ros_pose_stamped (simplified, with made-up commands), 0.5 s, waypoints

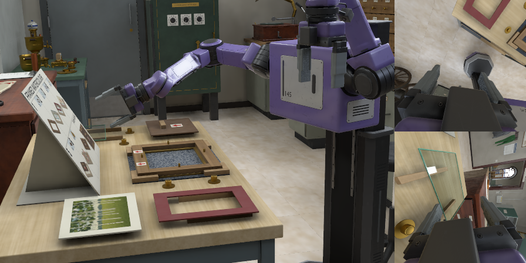R 606 -452 81, 87 -30 -40, 37 -13 92, 94. L 407 397 273, 0 0 -100, 0 -100 0, 94. Camera 1196 1277 463, -46 -85 -25, -87 49 -4
right_pose: {position: {x: 0.6057, y: -0.4521, z: 0.0810}, orientation: {x: 0.681, y: 0.485, z: 0.320, w: 0.446}}
right_gripper: {position: 0.0940}
left_pose: {position: {x: 0.4074, y: 0.3972, z: 0.2728}, orientation: {x: -1.000, y: 0.000, z: 0.000, w: 0.000}}
left_gripper: {position: 0.0940}

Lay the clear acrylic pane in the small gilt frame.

right_pose: {position: {x: 0.6110, y: -0.4567, z: 0.0640}, orientation: {x: 0.677, y: 0.485, z: 0.321, w: 0.451}}
left_pose: {position: {x: 0.4072, y: 0.3976, z: 0.2727}, orientation: {x: -1.000, y: 0.000, z: 0.000, w: 0.000}}
